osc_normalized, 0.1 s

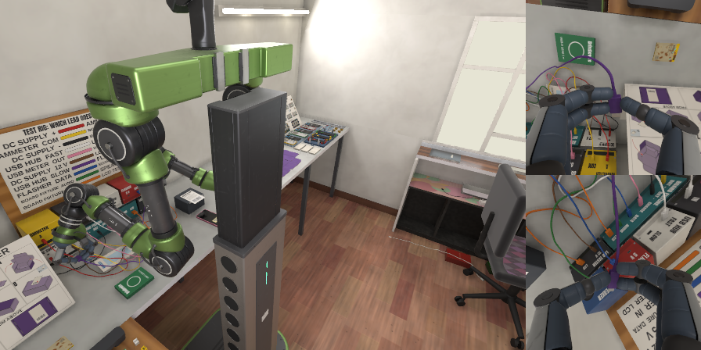R 546 -77 1022, 61 19 -77, 38 78 50, 6, tips 0 -12 127, 12 12 129, -12 11 131. L 341 347 1023, 0 0 -100, 0 100 0, 10, tips 0 17 128, 12 -9 130, -12 -11 131. Base. Camera -531 576 1757, 47 -72 -50, -83 -56 2

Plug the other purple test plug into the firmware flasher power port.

[0.010, 0.008, -0.017, -0.018, 0.043, 0.056, 1.00, 0.000, 0.000, 0.000, 0.000, 0.000, 0.000, 0.000, 0.000, 0.000, 0.000, 0.000, 0.000, 0.000, 0.000, 0.000, 1.00, 0.000, 0.000, 0.000, 0.000, 0.000, 0.000, 0.000, 0.000, 0.000, 0.000, 0.000, 0.000]
